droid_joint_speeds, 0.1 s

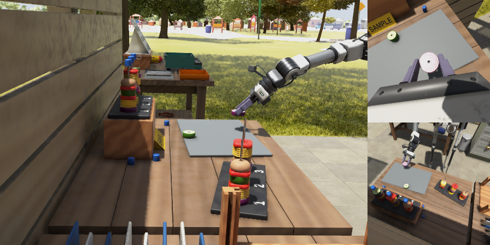R joints 103 103 -100 110 -117 43 55, 683 -439 87, 60 -36 -71, -51 -86 0, 47. Torso joints 570. Base. Camera 1359 780 403, -34 -90 -26, -94 34 3

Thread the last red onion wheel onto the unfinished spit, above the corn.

[-0.32, 0.16, 0.20, 0.28, -0.08, 0.43, 0.55, 0.61, 0.002, 0.000, 0.000, 0.00]
